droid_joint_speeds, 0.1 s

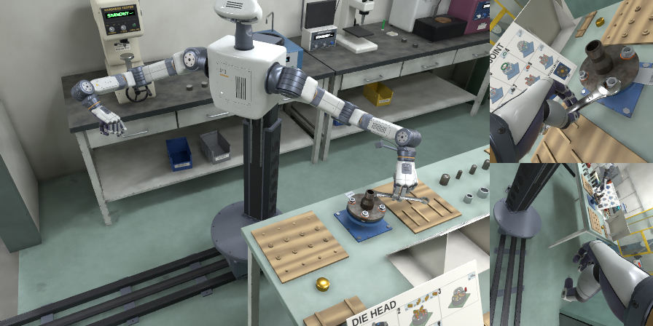R joints 17 65 -5 92 -74 99 76, 439 -421 993, 24 9 -97, -36 93 0, 22, tips 16 21 107, 17 72 108, 7 44 74, -10 40 66, -22 39 60. L joints -50 25 80 94 78 -72 -41, 84 697 905, 0 0 -100, -93 -38 0, 15, tips 15 -33 124, 24 -62 125, 6 -63 125, -10 -43 56, -22 -42 51. Torso joints 750. Base. Camera 1307 774 1906, -67 -41 -61, -52 85 -1

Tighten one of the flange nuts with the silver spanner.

[-0.02, 0.01, 0.02, -0.01, 0.01, 0.00, -0.02, 0.77, 0.000, 0.000, 0.000, 0.000, 0.000, 0.000, 0.000, 0.000, 0.000, 0.000, 0.000, 0.000, 0.000, 0.000, 0.000, -0.01, 0.06, -0.01, -0.04, 0.06, -0.05, -0.10, 1.00, 0.000, 0.000, 0.000, 0.000, 0.000, 0.000, 0.000, 0.000, 0.000, 0.000, 0.000, 0.000, 0.000, 0.000, 0.000, 0.000, 0.000, 0.000, 0.00]
